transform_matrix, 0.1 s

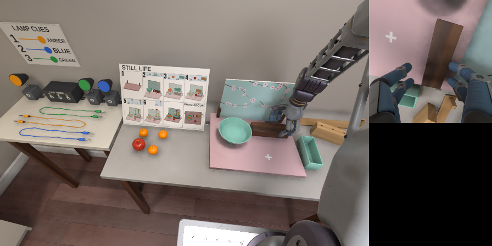R 728 -185 93, 1 0 -100, 97 26 1, 74, tips 18 -45 146, 18 45 147, -18 45 147, -18 -45 146. Base. Camera 194 198 703, 64 7 -77, 10 -99 0
matrix: -0.258 0.966 0.011 0.728 0.966 0.258 -0.001 -0.185 -0.003 0.010 -1.000 0.093; gripper: 0.074; thumb: 0.018 -0.045 0.146; index: 0.018 0.045 0.147; middle: -0.018 0.045 0.147; ring: -0.018 -0.045 0.146
base: 0.000 0.000 0.000

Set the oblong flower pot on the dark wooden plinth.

matrix: -0.422 0.907 0.011 0.716 0.907 0.422 0.001 -0.203 -0.003 0.010 -1.000 0.093; gripper: 0.075
